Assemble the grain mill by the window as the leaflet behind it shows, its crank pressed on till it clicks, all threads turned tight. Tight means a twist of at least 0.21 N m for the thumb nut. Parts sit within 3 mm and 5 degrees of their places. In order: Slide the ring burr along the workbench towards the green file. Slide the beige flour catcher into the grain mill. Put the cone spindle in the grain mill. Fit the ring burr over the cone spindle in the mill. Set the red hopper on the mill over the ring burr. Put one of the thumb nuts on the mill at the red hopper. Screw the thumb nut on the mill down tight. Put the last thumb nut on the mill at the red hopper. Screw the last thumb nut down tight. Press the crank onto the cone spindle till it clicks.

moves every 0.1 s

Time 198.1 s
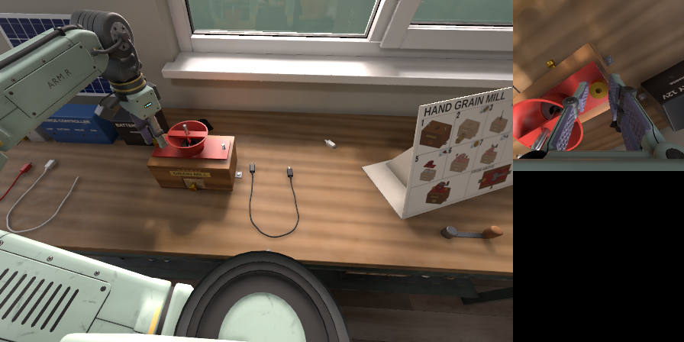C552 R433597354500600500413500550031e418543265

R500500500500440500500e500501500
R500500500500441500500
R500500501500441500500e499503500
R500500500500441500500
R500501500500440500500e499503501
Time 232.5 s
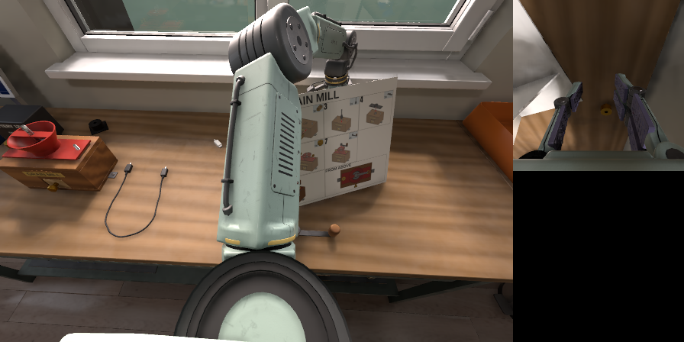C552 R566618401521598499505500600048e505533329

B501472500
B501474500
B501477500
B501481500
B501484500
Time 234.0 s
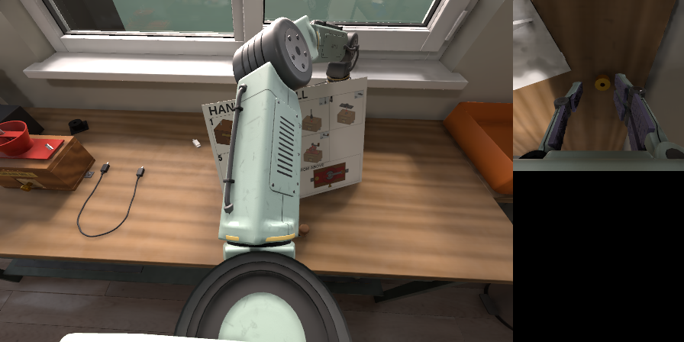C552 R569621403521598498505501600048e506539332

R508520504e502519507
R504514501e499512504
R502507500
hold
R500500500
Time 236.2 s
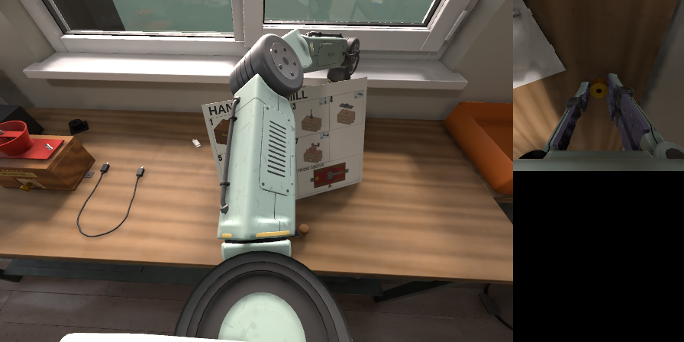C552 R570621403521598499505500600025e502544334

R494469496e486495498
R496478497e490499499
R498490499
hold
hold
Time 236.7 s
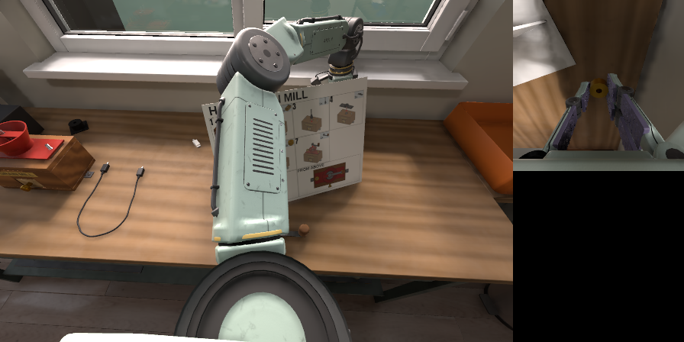C552 R568611402521598499505500600025e498542333

hold
hold
B500503500
B499509500
B499517500
B498523500
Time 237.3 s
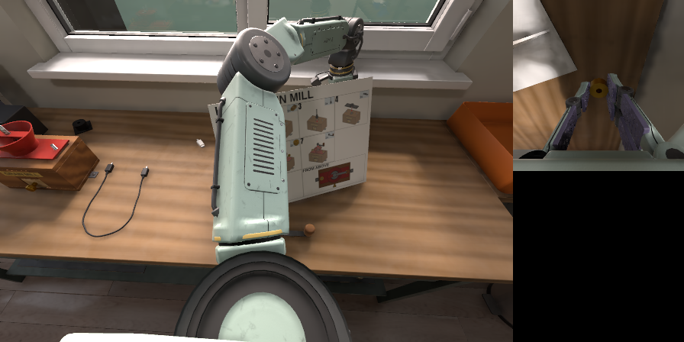C552 R568611402521598499505500600025e499542334

B498528500
B498533500
B498537500
B497540500
B497540499
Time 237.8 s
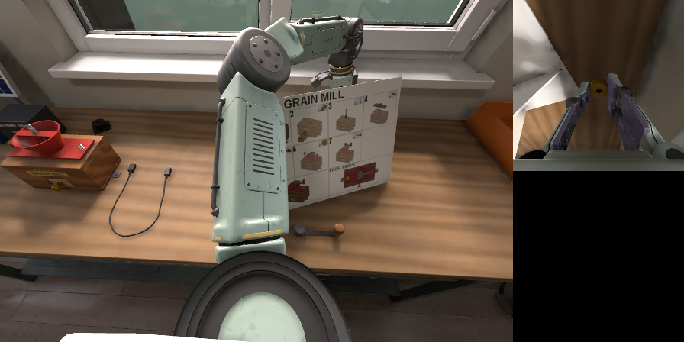C552 R568612402521598499505500600025e500542333

B497540499
B497539500
B498537500
B498534500
B498530500
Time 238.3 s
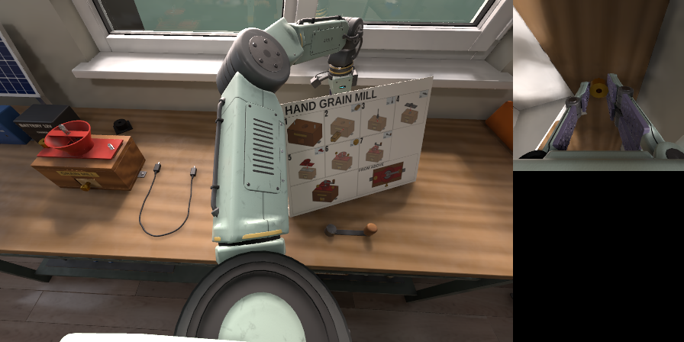C552 R568611402521598499505500600025e498542333

B498525500
B499519500
B499512500
B500505500
hold
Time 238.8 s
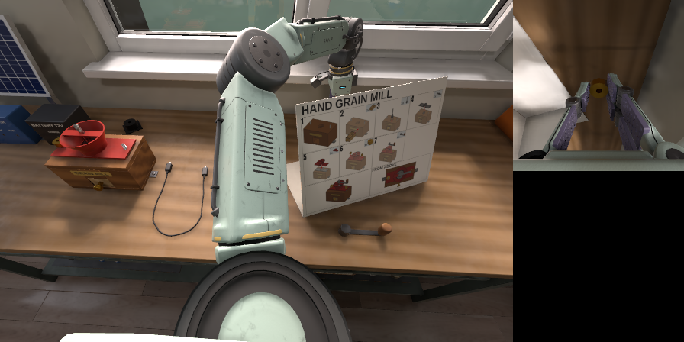C552 R568611402521598499505500600025e498542333

hold
hold
hold
hold
hold
R500492500e498501500
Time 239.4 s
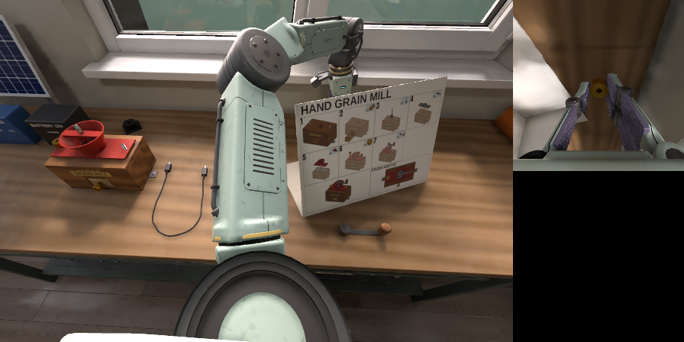C552 R568611402521598499505500600025e498542333

R500483500e497502501
R497469500500498500500e494501500
R494459499500496500500e492500500
R485455499500490500500e485497498
R475456499499483500500e477496496
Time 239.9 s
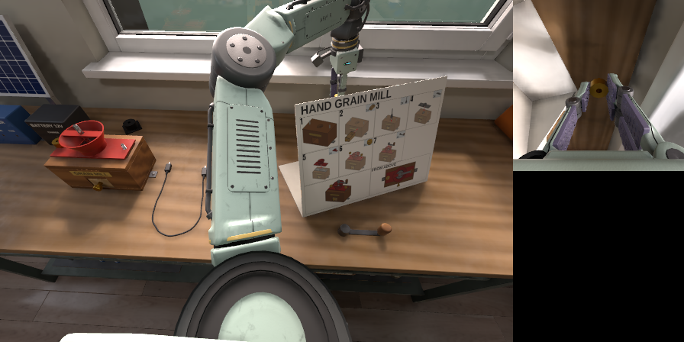C552 R563592402521598502494499600025e493542333

R463468498499476500500e465498494
R455482498500470500500e456503493
R450491498500465500500e452507491
R448496498499464500500e455508489
R447498498499464500500e460505487
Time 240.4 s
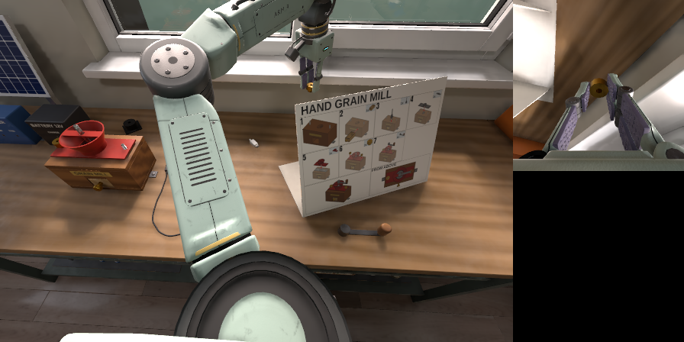C552 R541584401517598512444500583025e470543328

R449499498499465500500e464500483
R449499496499465500500e467503484
R449499494500464501500e469501483
R451499492500464501500e472495480
R451499490499464500500e474498481
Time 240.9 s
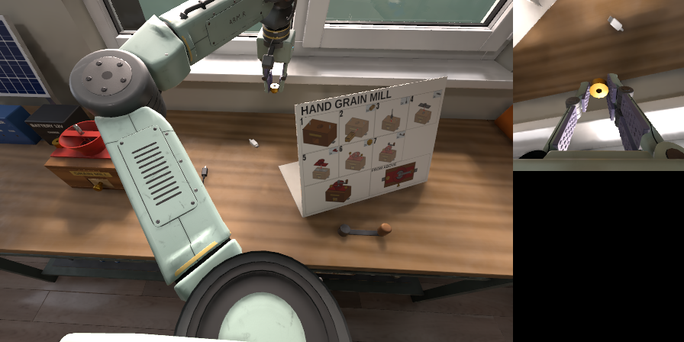C552 R511583397505598521403500524025e452543318

R453500488499465500500e476504483
R453501486499464500500e477500480
R456500483500465500500e479494478
R455500481500464501500e480490475
R455501480499464500500e483490476
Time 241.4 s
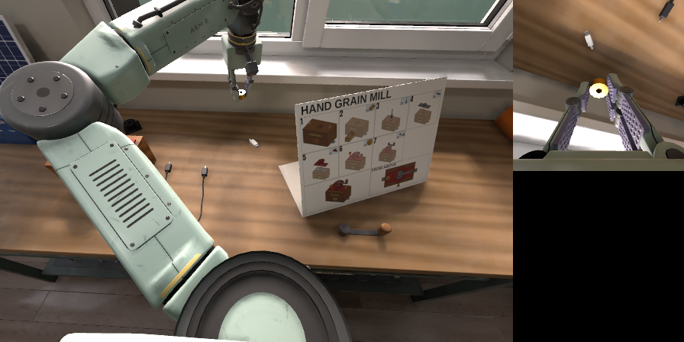C552 R488584390493598520406500465025e439542307

R455501480499463500500e485490476
R457501480500464500500e487491478
R456501480500464501500e488492478
R456501479499464500500e489493478
R457500480499465500500e490493479
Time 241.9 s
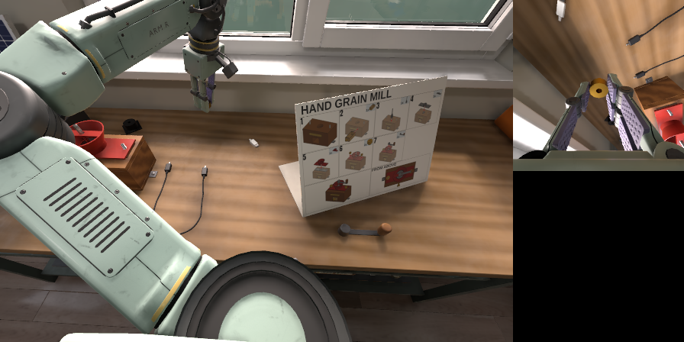C552 R462584377482598509455500411025e432537294

R456500480500464500500e491493480
R456501480500464500500e492494480
R457501480500465500500
R457501480499464501500
R458500480499465501500
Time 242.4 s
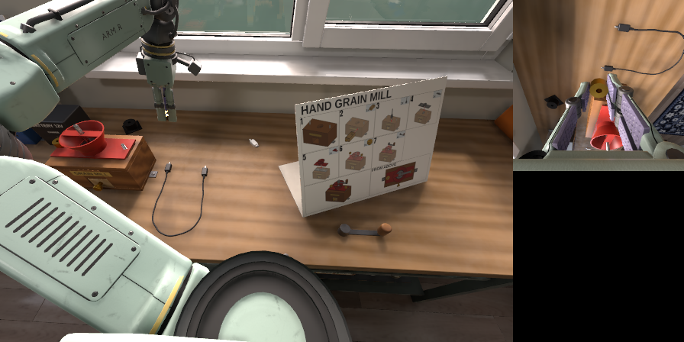C552 R439585366480598495520500402025e427535283

R457500480500465500500e490508487
R456501479500464500500e489510486
R458502480500465500500
R460501481500467501500
R464502483500470501500
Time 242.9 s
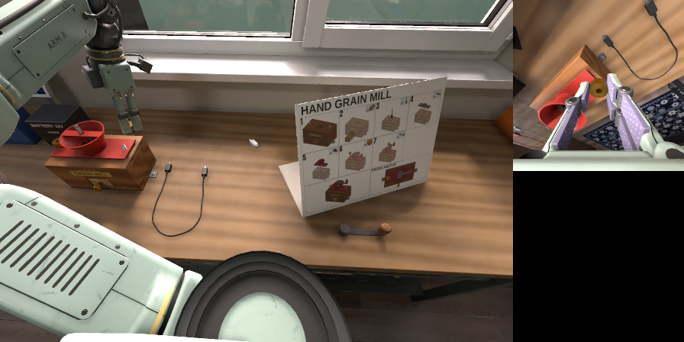C552 R416585356487598485575500434025e423538276

R471507487499476501500
R481513491499485500500
R491516496500493500500e497504496
R497515498501497501500
R500509500
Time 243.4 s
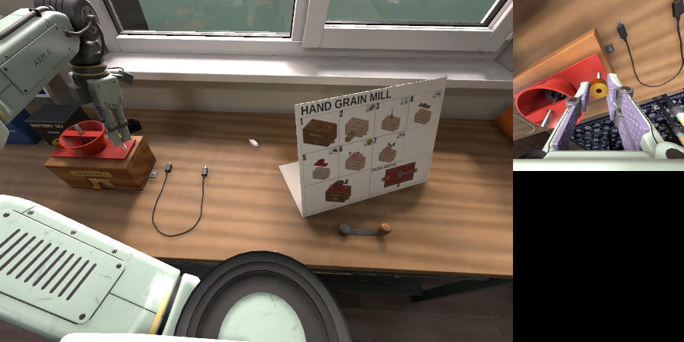C552 R409592352490598482587500451025e421541274

R500503500500500500500
R500500500
hold
hold
R500502500
R500504500
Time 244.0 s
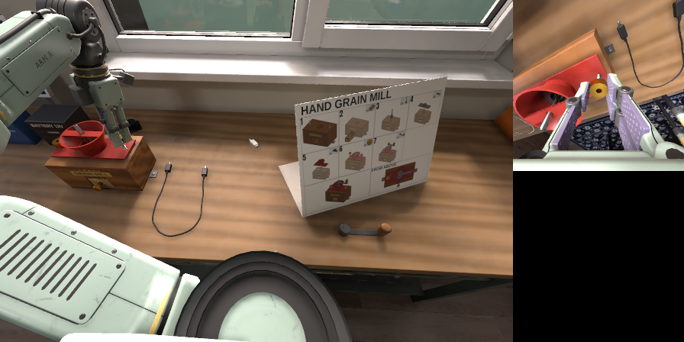C552 R409593352490598482587500451025e420542274

R500505500
R500505500
R500505500
R500505500
R500505500
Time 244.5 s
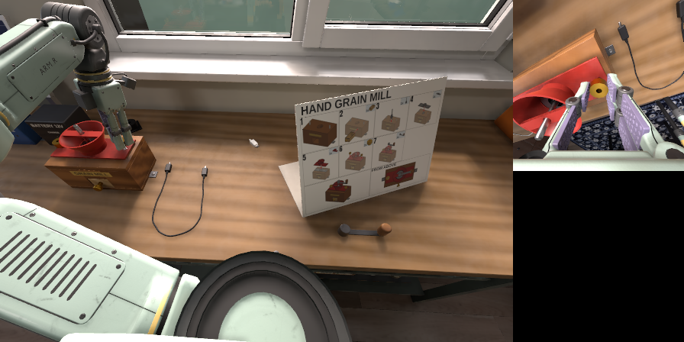C552 R409596352490598482587500451025e420543274

R500505500
hold
hold
R500500500
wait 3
R500500500500500500510
R500500500500500500505
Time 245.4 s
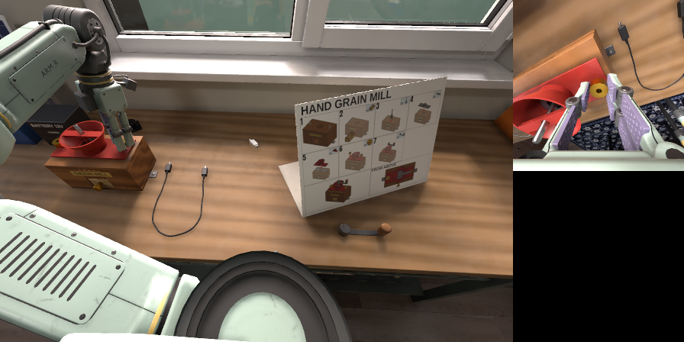C552 R409596352490598482587500451026e420543273

hold
hold
hold
R500501500502500499500
R500501500504500498500
R500500499507500496500
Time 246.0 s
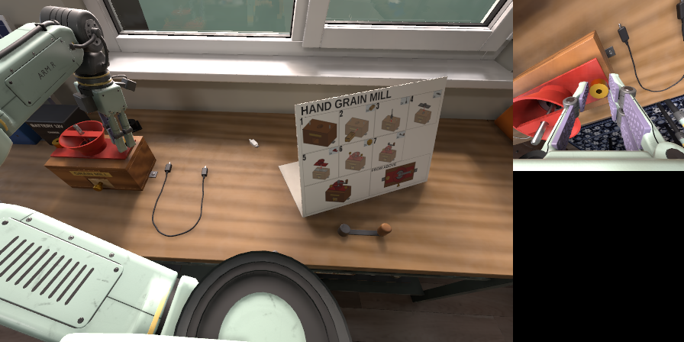C552 R409597352491598485587500451031e419544272

R500499499508500495500
R499499499508500495500
R499499500508500496500
R500499500506500497500
R500500500504500497500
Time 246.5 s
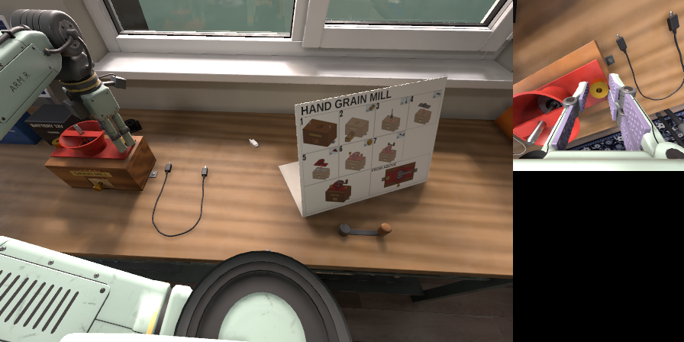C552 R409596352498600498587500451031e416547264

R500500500
hold
hold
R500500500500500500489
hold
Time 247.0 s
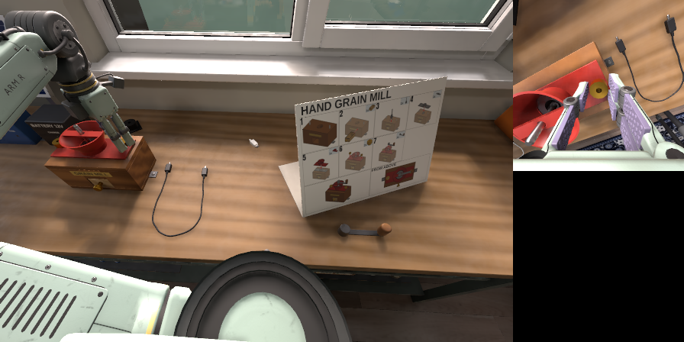C552 R409596352500600500587500451028e416548263

hold
hold
hold
R500500500500500500492
hold
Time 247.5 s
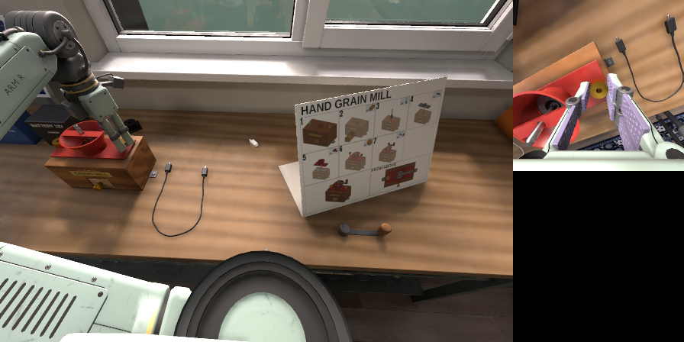C552 R409596352500600500587500451025e416548263

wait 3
R500501500
hold
hold
R500501500500525500500e499503500
R500501500500549500500
R500501500500558500500e497511501
R500501500500559500500
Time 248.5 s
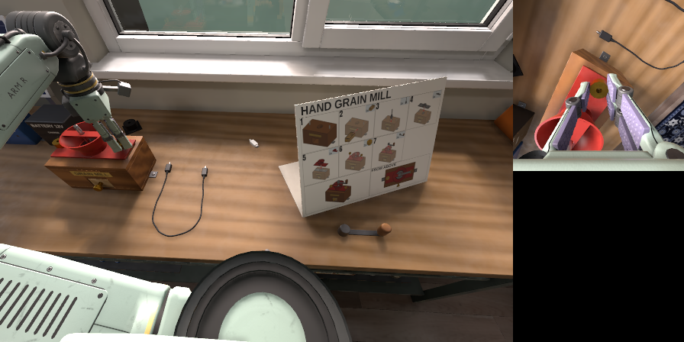C552 R409596352500600500537500407025e415551263

R500501500500558500500e498508501
R500501500500559500500
R500501500500560500500e498509501
R500501500500559500500e499506501
R500501500500558500500e501497499
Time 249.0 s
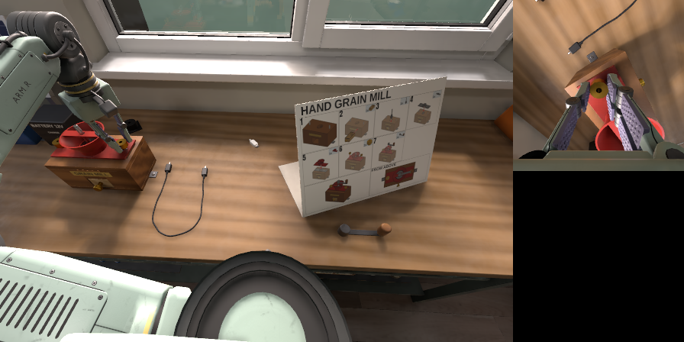C552 R409596352500600500435500424025e414555264

R500501500500560500500e501494498
R500502500500560500500
R500502500500560500500e499505501
R500502500500560499500e499505501
R500502500500559500500e501495499
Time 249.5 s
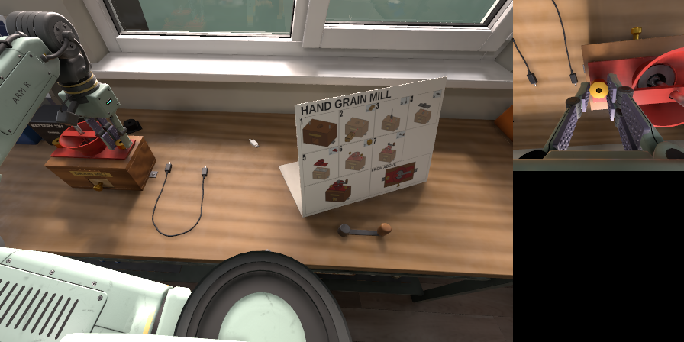C552 R409597352500600500403500525025e414555264

R500501500500559500500e501495499
R500501500500559500500
R500501500500559500500e498508501
R500501500500559499500e501495499
R500501500500560500500e501494499
